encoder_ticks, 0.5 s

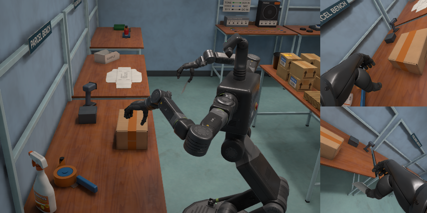R joints 49 92 -34 131 70 -55 38, 417 -328 272, 26 5 -96, 95 17 26, 59, tips 15 10 124, 21 84 125, 4 84 125, -12 84 122, -27 86 109. L joints 99 92 -83 131 70 -56 37, 416 333 273, 26 -5 -96, -95 16 -27, 59, tips 15 -9 125, 21 -84 125, 4 -84 126, -13 -84 122, -28 -87 109. Torso joints 292. Base. Camera -265 1584 1012, 37 -83 -42, -91 -42 3
2609,3093,1661,3541,2847,1426,2484,59,15,10,124,21,84,125,4,84,125,-12,84,122,-27,86,109,3173,3089,1107,3541,2843,1410,2472,59,15,-9,125,21,-84,125,4,-84,126,-13,-84,122,-28,-87,109,292,0,0,2048

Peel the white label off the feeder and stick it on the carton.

2609,3090,1662,3542,2844,1422,2487,60,15,9,125,21,84,125,4,84,125,-12,84,122,-27,86,109,3172,3088,1107,3540,2842,1408,2474,59,15,-10,125,21,-84,125,4,-84,125,-13,-85,122,-28,-86,109,292,0,0,2048
